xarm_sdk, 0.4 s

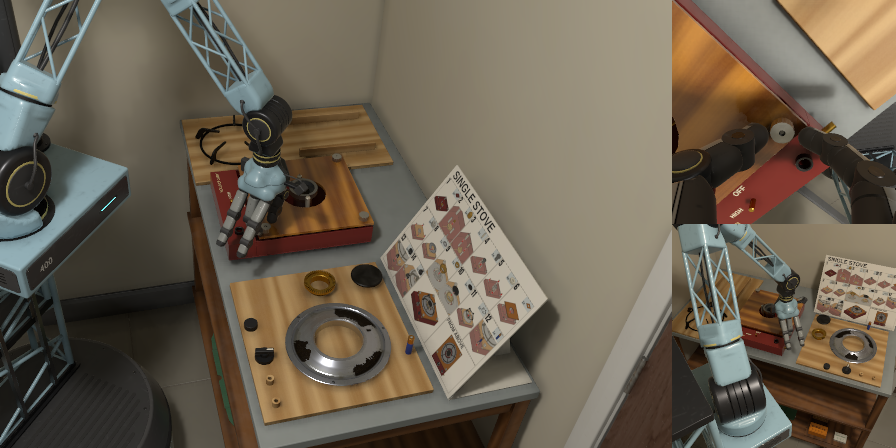R 450 343 104, 0 0 -100, -19 -98 0, 28, tips 0 -27 176, 30 124 157, 0 24 178, -30 119 162. Base. Camera 999 -851 1247, -23 72 -65, 93 37 8
arm.set_servo_cartesian([449.7, 343.0, 104.3, -180.0, 0.1, -11.2])
arm.set_gripper_position(158)
arm.move_thumb(0.0, -27.3, 176.2)
arm.move_index(30.3, 123.8, 157.3)
arm.move_middle(0.0, 24.3, 178.0)
arm.move_ring(-30.3, 119.1, 161.9)
base.move(0.0, 0.0, 0.0)

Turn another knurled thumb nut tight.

arm.set_servo_cartesian([451.0, 343.1, 104.8, -180.1, 0.0, 34.6])
arm.set_gripper_position(160)
arm.move_index(30.3, 123.6, 157.2)
arm.move_middle(0.0, 24.4, 177.9)
arm.move_ring(-30.3, 121.2, 159.6)
